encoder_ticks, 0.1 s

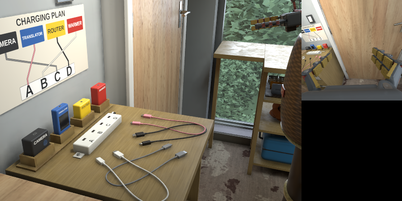R joints 89 23 43 114 86 77 7, 307 -327 247, 97 9 -22, 6 -99 -13, 132. Torso joints 315. Base. Camera 378 1036 457, 24 -89 -39, -96 -26 1
3060,2312,2536,3347,3024,2925,2129,132,315,0,0,2048

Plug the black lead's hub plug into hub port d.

3043,2297,2539,3355,3018,2905,2108,132,316,0,0,2048
